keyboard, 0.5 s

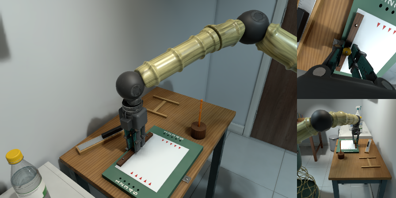R -65 543 572, 1 100 -1, 84 -1 -54, 22. Base. Camera 1375, -2 53 85, 100 4 0

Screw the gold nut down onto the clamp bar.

> e59 x22
